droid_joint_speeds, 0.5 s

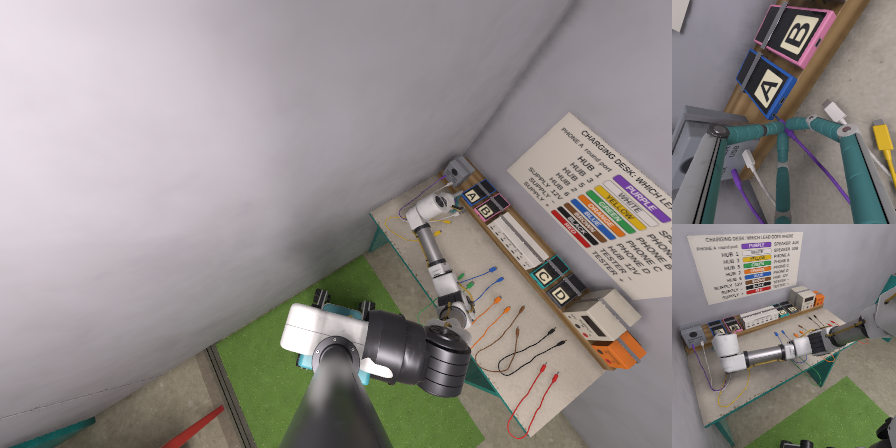R joints 23 26 -37 86 -15 -78 -101, 684 -380 53, 56 -52 -64, -47 43 -77, 3, tips 0 -6 198, 10 4 199, -8 3 199. Torso joints 488. Base. Camera 31 6 1142, 35 9 -93, 24 -97 0

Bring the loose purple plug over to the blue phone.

[0.01, 0.00, 0.00, -0.01, 0.00, 0.00, 0.00, 1.00, 0.000, 0.000, 0.000, 0.000, 0.000, 0.000, 0.000, 0.000, 0.000, 0.000, 0.000, 0.000, 0.000]
